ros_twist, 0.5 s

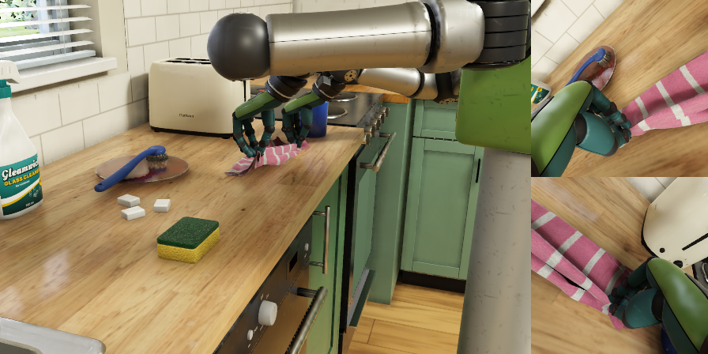R 543 -88 19, 4 1 -100, 98 21 4, 0, tips 15 39 124, 23 49 125, 5 49 125, -13 48 122, -28 50 109. L 509 143 59, 0 1 -100, -97 -25 0, 0, tips 15 -34 124, 21 -46 124, 4 -46 124, -13 -47 122, -28 -49 109. Camera -150 1097 391, 52 -79 -32, -83 -55 1

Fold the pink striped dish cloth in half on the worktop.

right_twist: {linear: {x: 0.002, y: 0.001, z: 0.000}, angular: {x: 0.00, y: 0.00, z: 0.00}}
right_gripper: {position: 0.037}
right_thumb: {thumb_x: -0.003, thumb_y: -0.059, thumb_z: 0.010}
right_index: {index_x: 0.001, index_y: 0.058, index_z: 0.005}
right_middle: {middle_x: -0.001, middle_y: 0.042, middle_z: 0.002}
right_ring: {ring_x: 0.002, ring_y: 0.038, ring_z: -0.002}
right_little: {little_x: 0.002, little_y: 0.037, little_z: -0.002}
left_twist: {linear: {x: 0.000, y: 0.000, z: 0.000}, angular: {x: 0.00, y: 0.00, z: 0.00}}
left_gripper: {position: 0.000}
left_thumb: {thumb_x: 0.000, thumb_y: 0.000, thumb_z: 0.000}
left_index: {index_x: 0.000, index_y: 0.000, index_z: 0.000}
left_middle: {middle_x: 0.000, middle_y: 0.000, middle_z: 0.000}
left_ring: {ring_x: 0.000, ring_y: 0.000, ring_z: 0.000}
left_little: {little_x: 0.000, little_y: 0.000, little_z: 0.000}
